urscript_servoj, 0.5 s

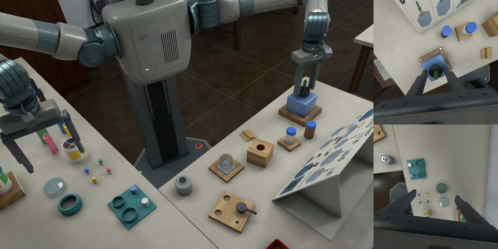R joints -8 125 7 119 120 -72 29, 438 -453 259, 0 0 -100, 0 -100 0, 128. L joints 92 79 -89 124 -88 92 -140, 448 443 127, 0 0 -100, -7 -100 0, 56. Torso joints 651. Base. Camera 1116 -310 833, -70 26 -67, 44 89 -11
servoj([-0.1443, 2.1772, 0.1304, 2.0827, 2.0931, -1.2560, 0.5134]) # right
rq_move(0) # right
servoj([1.6080, 1.3847, -1.5519, 2.1593, -1.5393, 1.6097, -2.4376]) # left
rq_move(143) # left
set_torso([0.651])
set_base([0.000, 0.000, 0.0000])

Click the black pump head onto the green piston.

servoj([-0.1461, 2.1774, 0.1310, 2.0815, 2.0932, -1.2557, 0.5127]) # right
servoj([1.7079, 1.2823, -1.4510, 2.1189, -1.4062, 1.7643, -2.3585]) # left
set_base([0.000, 0.000, -0.0005])
